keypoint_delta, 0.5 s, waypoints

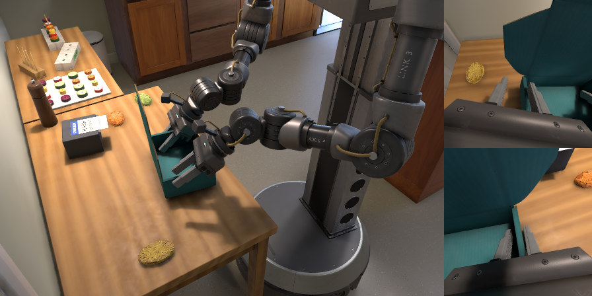R -195 683 821, -66 72 -18, -34 -7 94, 25. L -121 615 617, -79 57 -21, -16 13 98, 42. Base. Camera 707, -1 65 76, 100 2 0

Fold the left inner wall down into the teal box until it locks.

R501514504493495497494495498 L482494413497475534470489616 B500500500
